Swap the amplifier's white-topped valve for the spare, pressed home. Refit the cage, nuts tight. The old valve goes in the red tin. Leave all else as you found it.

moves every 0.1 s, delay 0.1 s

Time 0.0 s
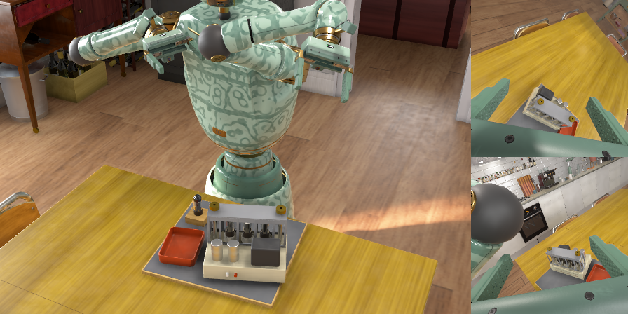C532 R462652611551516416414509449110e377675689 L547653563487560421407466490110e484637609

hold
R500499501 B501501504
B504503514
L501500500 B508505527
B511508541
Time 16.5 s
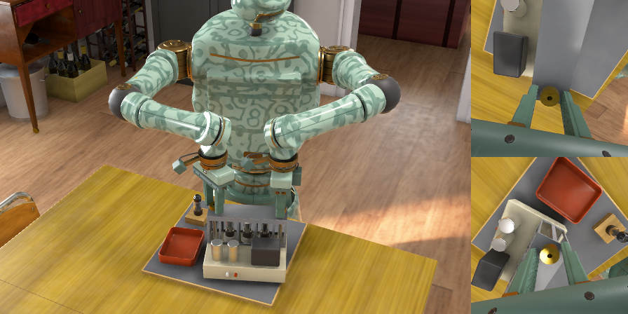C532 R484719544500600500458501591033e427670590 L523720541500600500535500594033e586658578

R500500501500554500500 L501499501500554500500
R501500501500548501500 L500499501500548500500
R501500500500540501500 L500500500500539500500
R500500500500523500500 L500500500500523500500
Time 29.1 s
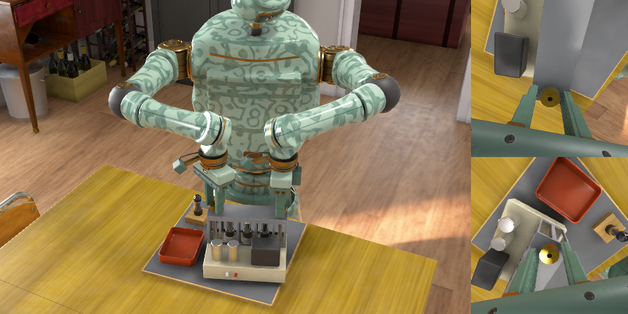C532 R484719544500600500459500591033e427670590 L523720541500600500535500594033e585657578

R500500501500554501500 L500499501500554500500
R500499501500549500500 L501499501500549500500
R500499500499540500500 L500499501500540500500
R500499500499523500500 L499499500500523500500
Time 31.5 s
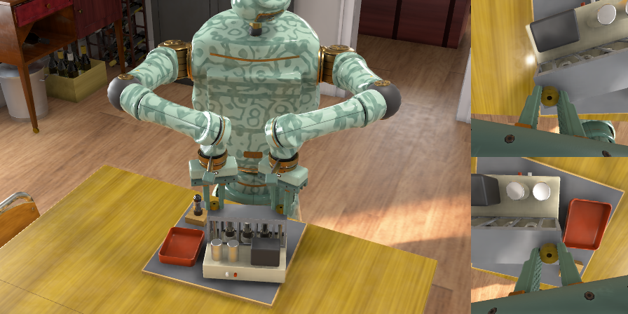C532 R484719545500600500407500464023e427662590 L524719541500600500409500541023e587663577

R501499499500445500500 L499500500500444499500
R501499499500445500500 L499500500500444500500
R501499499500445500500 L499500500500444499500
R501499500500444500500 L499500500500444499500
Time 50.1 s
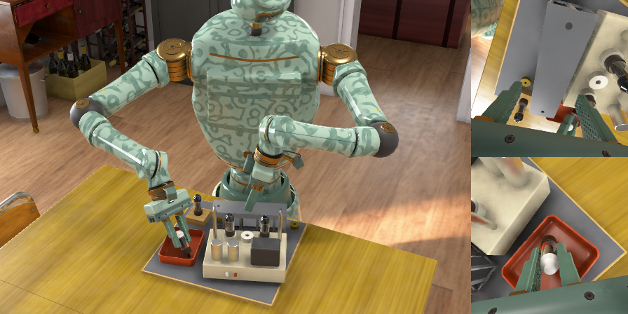C532 R462748543534585461424500435022e393692616 L505728564469595503489500401076e590692580

R494510507505500505500
R495509506505500505500
R496509505506500504500
R496509504505500504511
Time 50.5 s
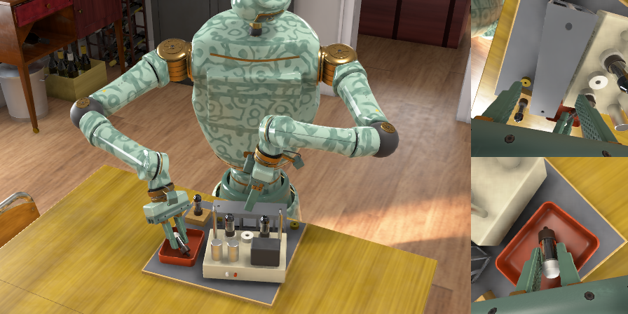C532 R460751545529590467424500435022e394691614 L505728564469595503489500401076e590692580

R498506502503500503500
R500503501
hold
hold
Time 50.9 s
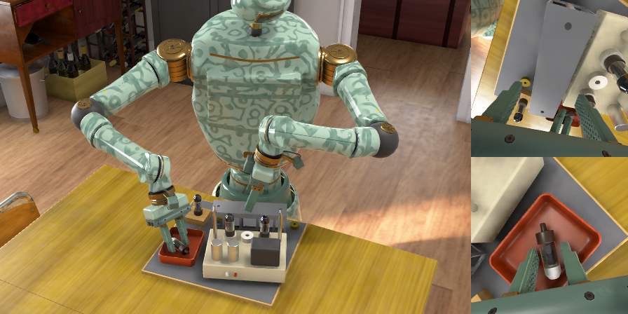C532 R460753546527591469424500435033e395691613 L505728564469595503489500401076e590692580

hold
R500489500 L500506500
R500477501501500501500 L500512500
R500465501502499502500 L500517501
R501456503502498502511 L501520501
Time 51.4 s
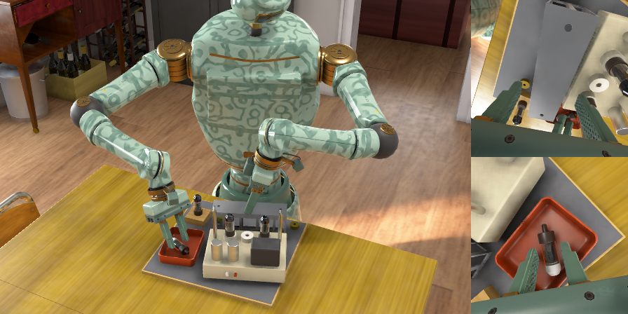C532 R460746546526592470424500435033e394687612 L505731564469595503489500401076e590695581

R505458515502498502500 L501518501
R509467529503498502500 L500512501500500500464
R513481540503498502500 L500506501
R516493547503498502500
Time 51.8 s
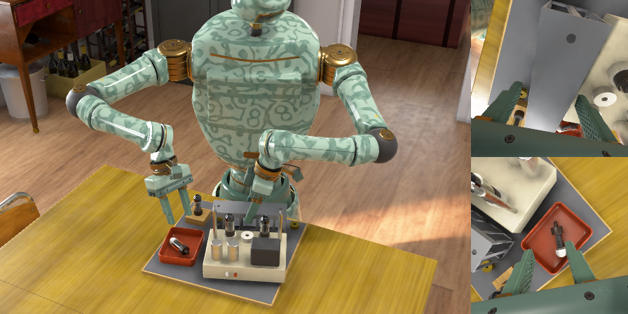C532 R462730554524593473426499432044e392679614 L505738564469595503489500401076e590698582

R517499549503498502500
R516500546502498501500
R512500536502498501500
R508500525
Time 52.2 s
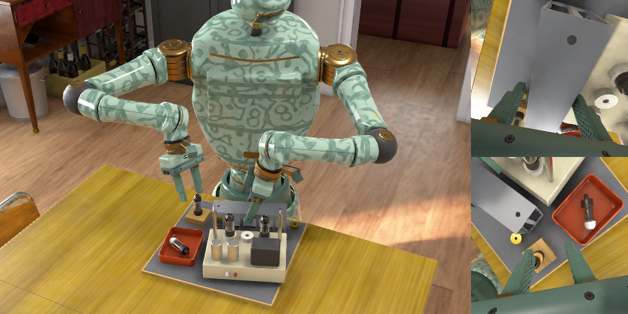C532 R469730574522595477428500430044e390679615 L505738564469595503489500401053e590698582

R505500513
hold
hold
hold
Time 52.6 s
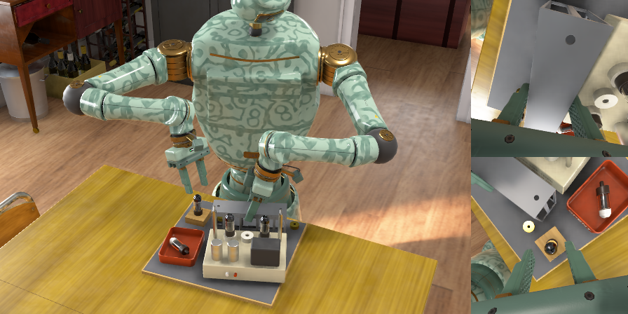C532 R471730579522595478429500430044e390679615 L505738564469595503489500401053e590698582

R501508500 L500491500
R502517499 L502483500
R501523500 L513479499
R501526501 L526480499
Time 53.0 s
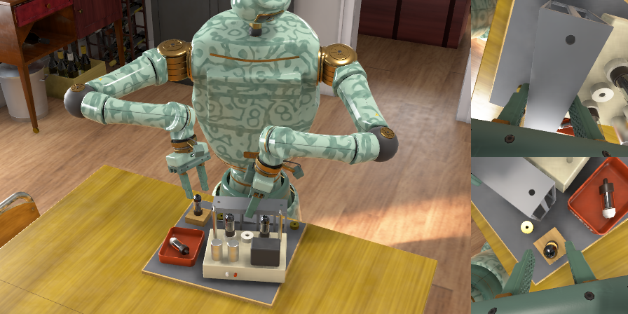C532 R471736578522595478429500430044e391682615 L507733564469595503489500401053e592695582

R501523501 L537487498
R500517501500500500460 L544495497
R500509500500500500460 L547500497
R500502501500500500477 L547500497
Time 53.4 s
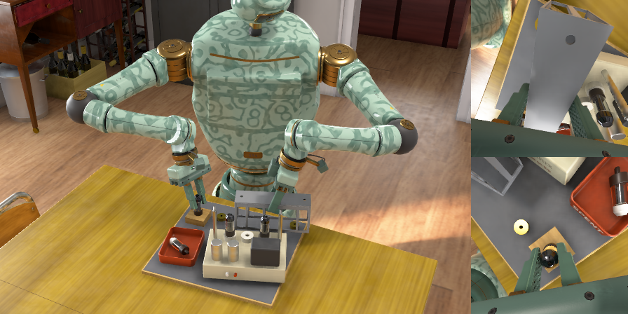C532 R471743578522595478429500430021e391686615 L525730562469595503489500401053e608693587

L545500497
R500501501 L540500497
R500494501500499500500 L530499498
R500485501500498500500 L520499498
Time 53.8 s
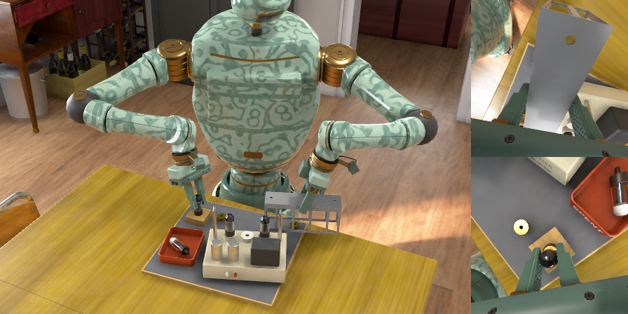C532 R471743578522595478429500429021e391686615 L542730561469595503489500401053e621691596

R500472500500497500500 L510499499
R502463498500497500500
R513463492501495500500e511477484
R526469484501494500500
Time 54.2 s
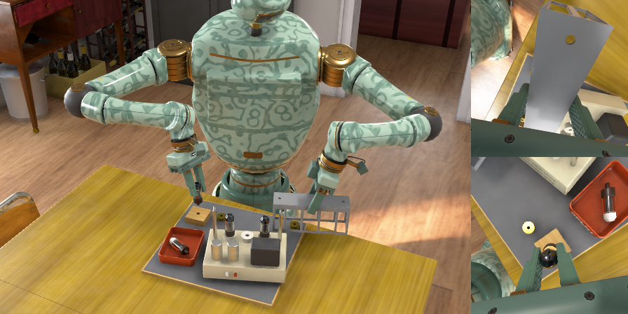C532 R473729577523595480433501425021e393678612 L544730561469595503489500401053e622690597

R536479476500494500500
R541489473499495500500
R543493472499495500500
R543494470499495500500
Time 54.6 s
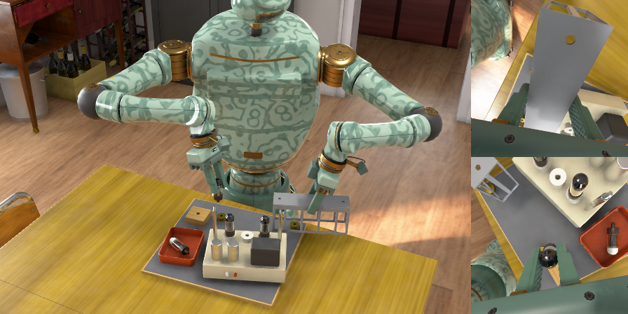C532 R491723566524595483440501420021e409674598 L545730561469595503489500401053e622690597

R537495466499495500500
R530496461499495499500
R519501457499495499500
R509506458499496499500
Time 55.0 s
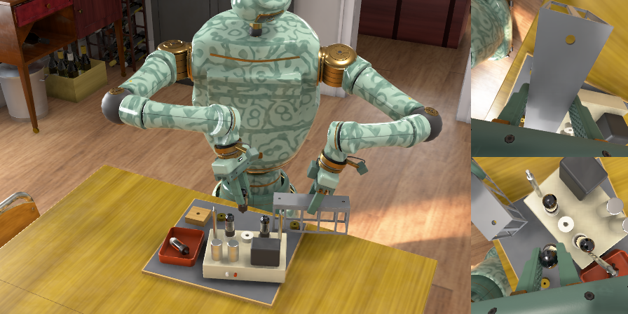C532 R504721549526595485446501416021e425673590 L545730561469595503489500401053e622690597

R503513473
R500517489499499500500
R498512497
hold
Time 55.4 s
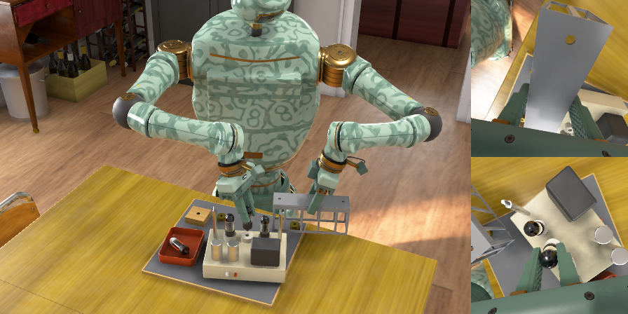C532 R505727542527595485449501414021e429676589 L544730561469595503489500401053e622690597

hold
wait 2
R501505501
R501510501
R501511501
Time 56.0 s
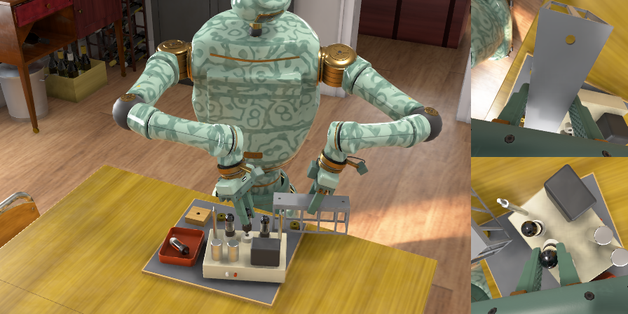C532 R505729542526595485448501414021e429678589 L545730561469595503489500401053e622690597

R500509501
R500509501
R500510501
R500514501
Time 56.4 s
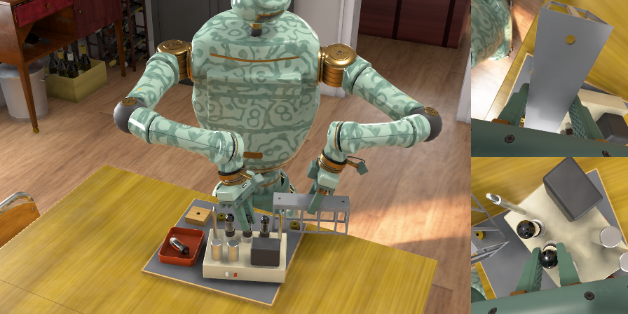C532 R505732542527595484448500414021e429679589 L544730561469595503489500401053e622690597

R500519501
R500524501
R500527501
R500528501
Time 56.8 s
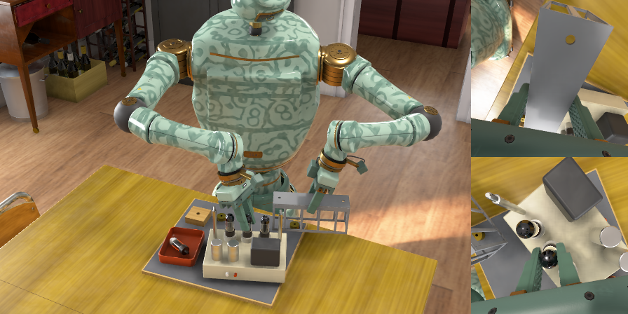C532 R505732542527595484448500414021e429680589 L544730561469595503489500401053e622690597

R500502498500500500500
hold
L500498499
R500502498
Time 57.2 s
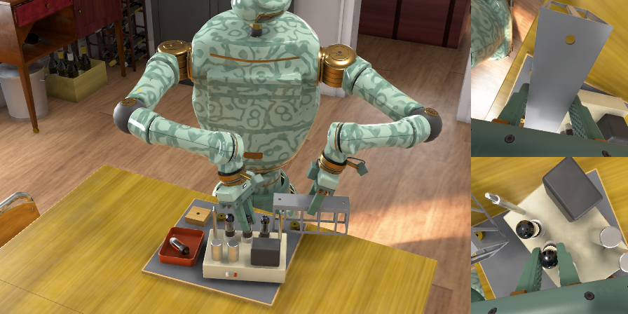C532 R505732542527595484448500414021e429679589 L544730561469595503489500401053e622691597

hold
R500501498
R500500498
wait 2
R500500498500500500511
hold
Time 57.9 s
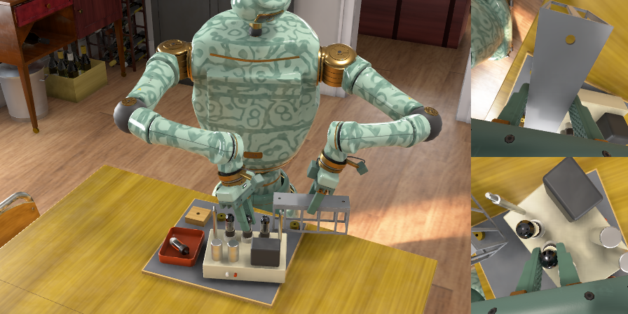C532 R505732542527595484449500414021e429679589 L545730561469595503489500401053e622690597

hold
hold
R499494501500499500500 L500494501
R499486501500496502500 L500485501
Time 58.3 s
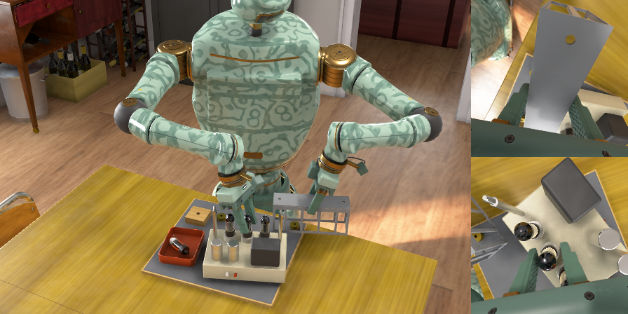C532 R505732541527595484449500414032e430679589 L545730561469595503489500401053e622690597

R499475502501492504500 L500473501
R498464503501489505500 L500461501
R492464508501486506500 L499453501500501501500
R481475517502484507500 L499449500
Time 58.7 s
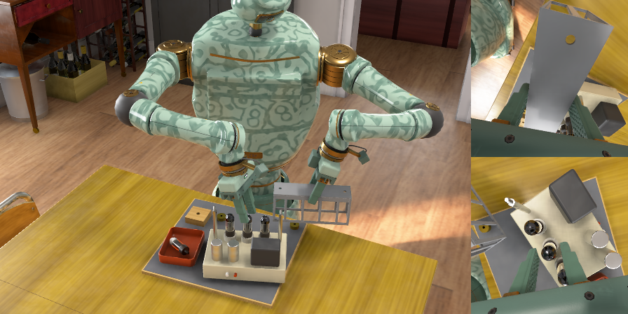C532 R504720542523597488461498408032e431668589 L545717561469595503489500401053e621683594

R471487525502484508508 L494451497
R464496531502484508500 L482457490500500501500
R460501534502484507500 L471468483
R459502535502485507500 L462480478
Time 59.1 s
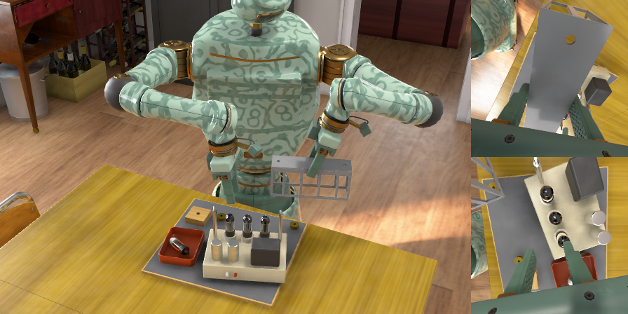C532 R491715553514599495484497401040e419662593 L540698558468595504488500401053e613673587

R460501535502485508500 L457488476500500501500
R462501533502485508500 L454492479
R467501529502487506500 L453493482499500501500
R476501521502491504500 L451494486
